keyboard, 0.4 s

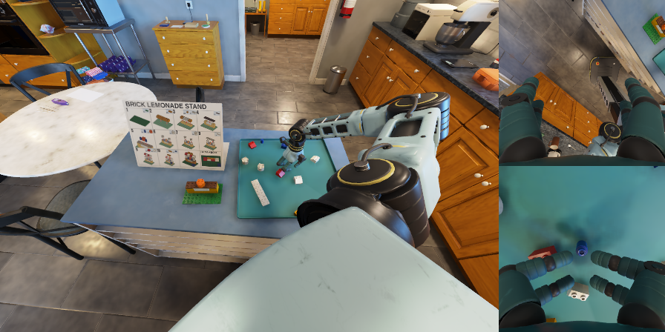R 188 624 471, 0 100 0, 84 0 54, 19, tips 19 -17 109, 19 18 109, -19 18 109, -19 -18 109. L -465 82 -81, 0 100 0, 75 0 66, 112, tips 19 66 131, 19 -66 131, -19 -66 131, -19 66 131. Base. Head -41 52. Camera 646, 0 79 61, 100 0 0

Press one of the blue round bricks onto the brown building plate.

R> f3 x10 thumb 0 3 0 index 0 -3 0 middle 0 -4 0 ring 0 4 0
